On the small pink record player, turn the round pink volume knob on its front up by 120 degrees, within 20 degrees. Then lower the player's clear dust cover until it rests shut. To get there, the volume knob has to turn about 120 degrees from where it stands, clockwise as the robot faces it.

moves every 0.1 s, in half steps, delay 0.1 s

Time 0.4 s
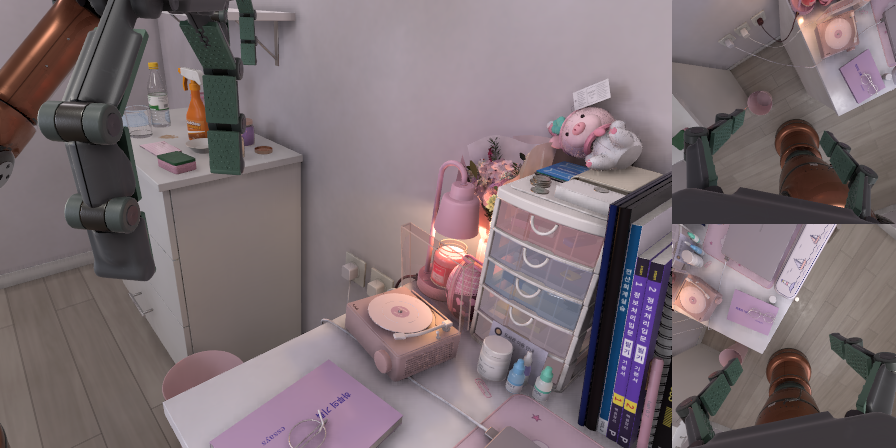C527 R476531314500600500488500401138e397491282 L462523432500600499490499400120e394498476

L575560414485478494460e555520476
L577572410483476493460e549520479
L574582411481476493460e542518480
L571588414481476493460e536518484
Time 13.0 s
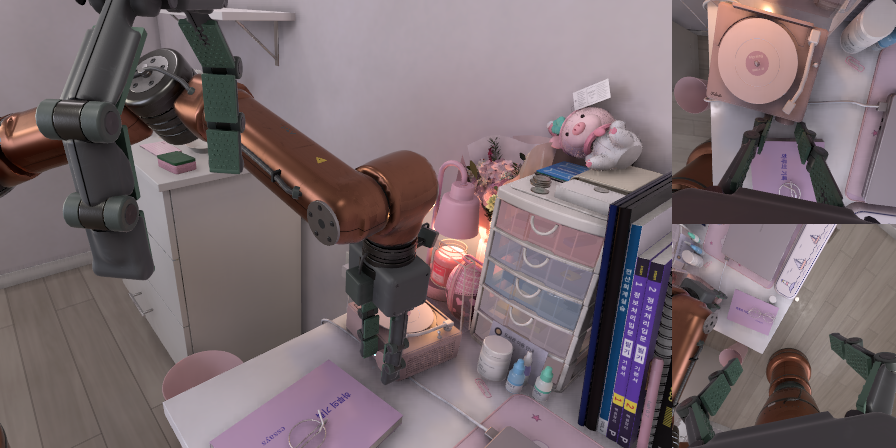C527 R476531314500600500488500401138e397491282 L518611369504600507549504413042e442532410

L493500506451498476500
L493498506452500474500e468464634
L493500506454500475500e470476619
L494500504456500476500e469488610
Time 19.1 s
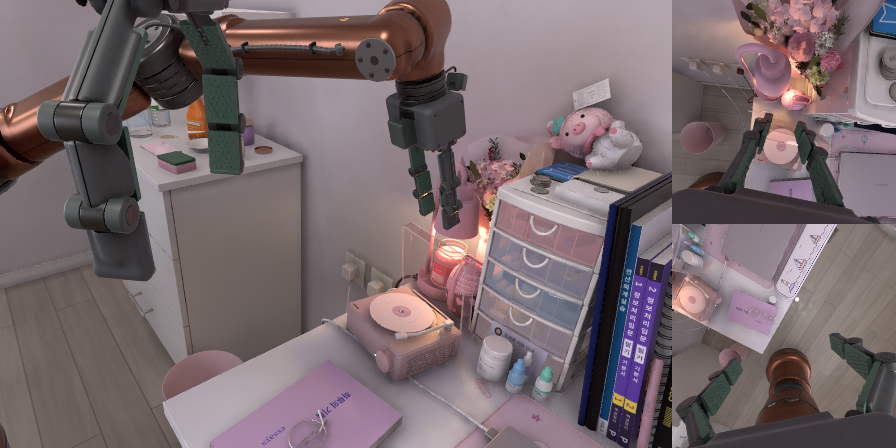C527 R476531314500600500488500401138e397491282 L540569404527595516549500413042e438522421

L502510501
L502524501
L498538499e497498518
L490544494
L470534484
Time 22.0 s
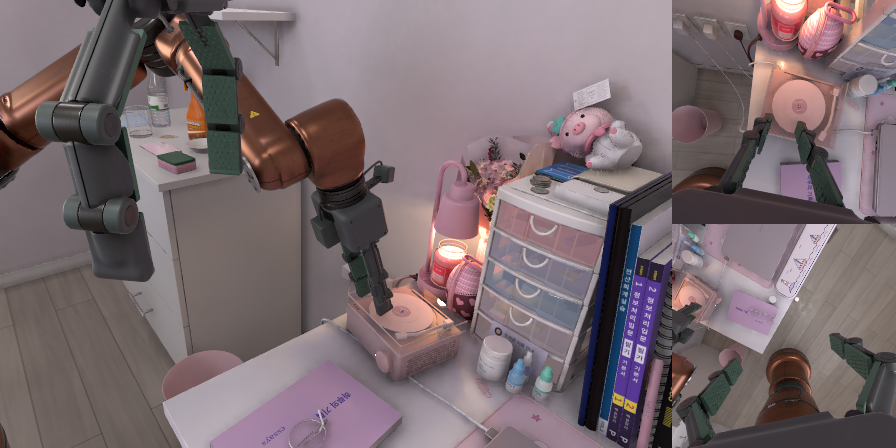C527 R476531314500600500488500401138e397491282 L516599390528595516549500413042e432512436

L494466498500502500540
L486432492500500500540
L474402485500500500540e472460500
L459392477500500500540e465452497
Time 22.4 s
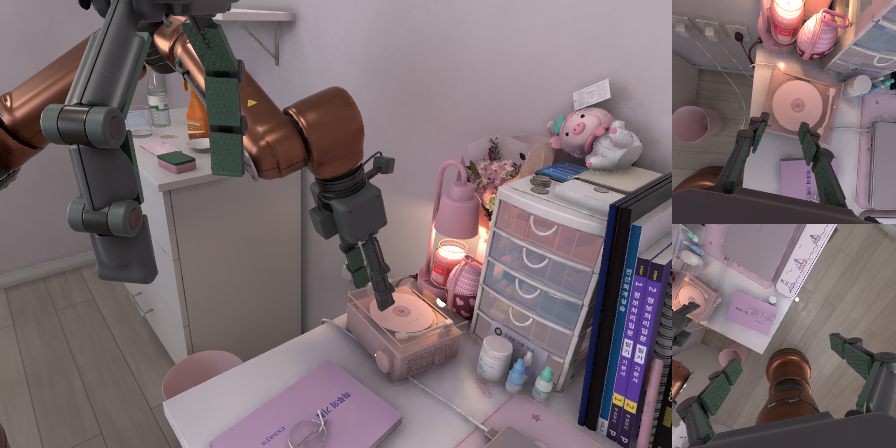C527 R476531314500600500488500401138e397491282 L515593389528595515549500413058e431511436

L448400473500500500540e463450496
L450422474499500502540e469460496
L458444477500500500540
L471468486501500503540
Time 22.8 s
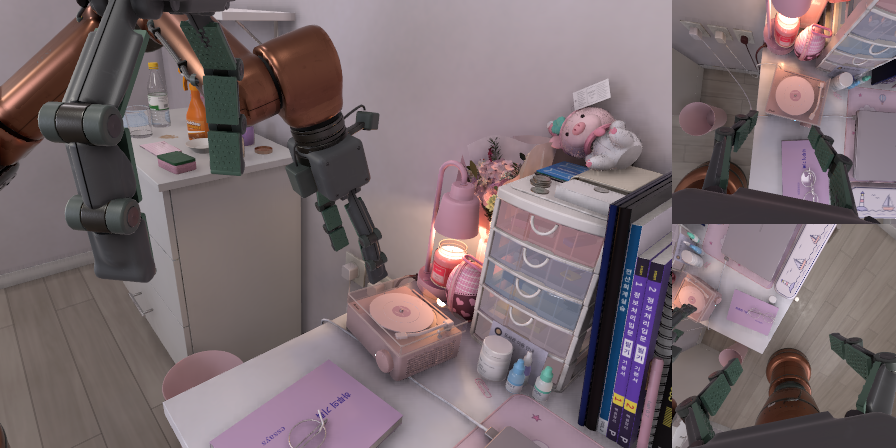C527 R476531314500600500488500401138e397491282 L508578385528595515549499413093e425503436

L486486492502500501540
hold
hold
hold
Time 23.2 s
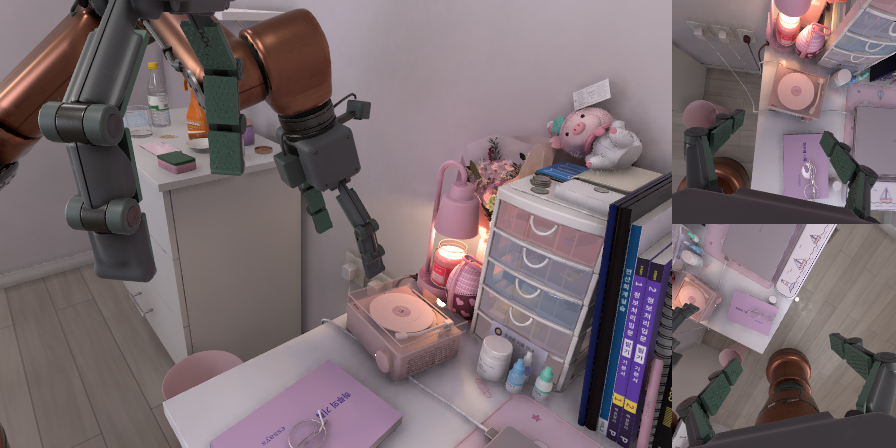C527 R476531314500600500488500401138e397491282 L505575384528595516549500413133e423501436

hold
hold
hold
hold
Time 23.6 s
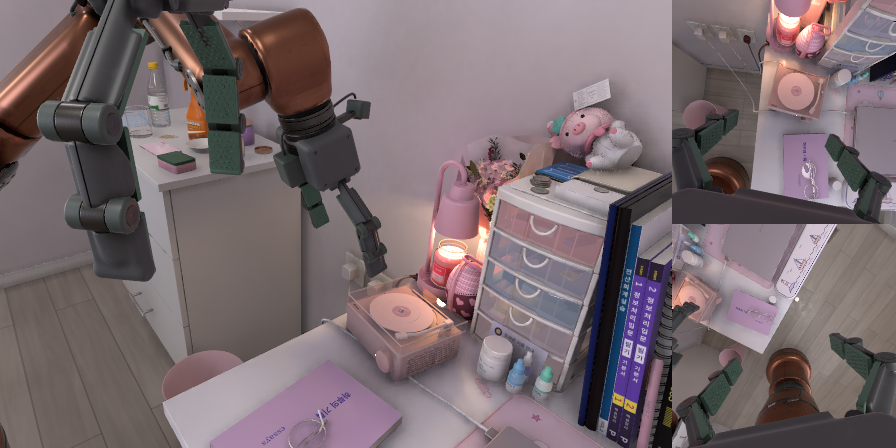C527 R476531314500600500488500401138e397491282 L505575384528595516549500413138e423501435

hold
hold
hold
hold
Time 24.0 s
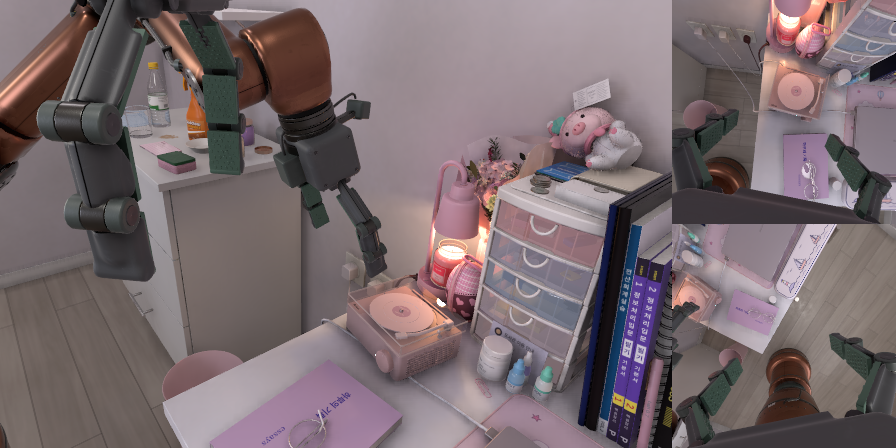C527 R476531314500600500488500401138e397491282 L505575384528595516549500413138e423501435

done
